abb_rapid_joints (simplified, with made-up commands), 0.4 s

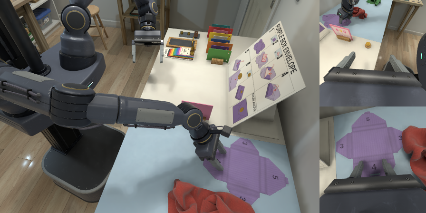R joints -3 87 34 41 91 -40 49, 776 -9 17, 62 5 -78, 8 -100 0, 56. L joints 39 19 2 125 51 51 35, 372 228 148, 36 -74 -57, -90 -43 0, 104. Torso joints 524. Base. Camera 715 -389 650, -28 60 -75, 90 43 1
T_ROB_R: MoveAbsJ [-2.7,87.1,34.1,40.8,90.7,-40.3,49.2], v10, fine, tool0;
T_ROB_R: g_MoveTo 56.2;
T_ROB_L: MoveAbsJ [39.4,18.8,1.9,125.4,51.2,50.6,35.0], v10, fine, tool0;
T_ROB_L: g_MoveTo 104.0;
Set_torso [524.3];
Set_base [0.0,0.0,0.0];

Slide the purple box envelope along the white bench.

T_ROB_R: MoveAbsJ [-3.0,84.2,31.4,49.7,87.1,-40.1,58.5], v100, fine, tool0;
T_ROB_R: g_MoveTo 56.3;
T_ROB_L: MoveAbsJ [39.3,18.7,1.9,125.4,51.2,50.6,35.1], v10, fine, tool0;
Set_base [0.0,0.1,0.0];
